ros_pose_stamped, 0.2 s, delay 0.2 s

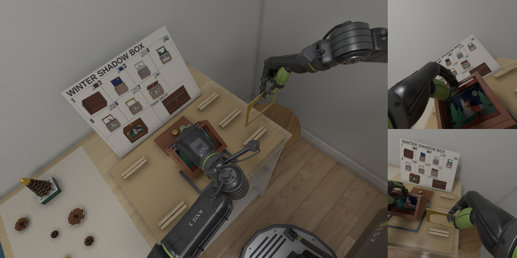R 455 -208 232, 9 42 -90, 99 -17 2, 0, tips 15 39 124, 17 51 125, 7 45 62, -10 43 56, -22 42 51. L 544 13 154, 63 -9 -77, -77 0 -63, 2, tips 16 -38 124, 24 -55 125, 8 -55 125, -10 -43 56, -22 -42 50. Base. Camera 229 161 728, 48 -26 -84, -66 -74 -15
right_pose: {position: {x: 0.4549, y: -0.2076, z: 0.2324}, orientation: {x: -0.744, y: -0.631, z: -0.171, w: 0.135}}
right_gripper: {position: 0.0000}
right_thumb: {thumb_x: 0.0154, thumb_y: 0.0391, thumb_z: 0.1241}
right_index: {index_x: 0.0166, index_y: 0.0510, index_z: 0.1254}
right_middle: {middle_x: 0.0067, middle_y: 0.0448, middle_z: 0.0624}
right_ring: {ring_x: -0.0102, ring_y: 0.0435, ring_z: 0.0560}
right_little: {little_x: -0.0220, little_y: 0.0421, little_z: 0.0510}
left_pose: {position: {x: 0.5436, y: 0.0129, z: 0.1542}, orientation: {x: -0.656, y: 0.674, z: -0.268, w: 0.208}}
left_gripper: {position: 0.0020}
left_thumb: {thumb_x: 0.0157, thumb_y: -0.0379, thumb_z: 0.1241}
left_index: {index_x: 0.0239, index_y: -0.0551, index_z: 0.1245}
left_middle: {middle_x: 0.0084, middle_y: -0.0547, middle_z: 0.1247}
left_ring: {ring_x: -0.0101, ring_y: -0.0431, ring_z: 0.0560}
left_little: {little_x: -0.0219, little_y: -0.0417, little_z: 0.0505}
base: {forward: 0.0000, left: 0.0000, turn_left: 0.000}

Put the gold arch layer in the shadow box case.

right_pose: {position: {x: 0.4546, y: -0.2077, z: 0.2325}, orientation: {x: -0.744, y: -0.631, z: -0.171, w: 0.134}}
right_thumb: {thumb_x: 0.0177, thumb_y: 0.0496, thumb_z: 0.1204}
right_index: {index_x: 0.0186, index_y: 0.0397, index_z: 0.1207}
right_middle: {middle_x: 0.0067, middle_y: 0.0448, middle_z: 0.0623}
right_ring: {ring_x: -0.0103, ring_y: 0.0437, ring_z: 0.0559}
right_little: {little_x: -0.0214, little_y: 0.0416, little_z: 0.0509}
left_pose: {position: {x: 0.5269, y: 0.0115, z: 0.1562}, orientation: {x: -0.636, y: 0.662, z: -0.305, w: 0.255}}
left_gripper: {position: 0.0000}
left_thumb: {thumb_x: 0.0201, thumb_y: -0.0699, thumb_z: 0.1076}
left_index: {index_x: 0.0211, index_y: -0.0429, index_z: 0.1190}
left_middle: {middle_x: 0.0045, middle_y: -0.0379, middle_z: 0.1148}
left_ring: {ring_x: -0.0104, ring_y: -0.0430, ring_z: 0.0559}
left_little: {little_x: -0.0212, little_y: -0.0409, little_z: 0.0510}
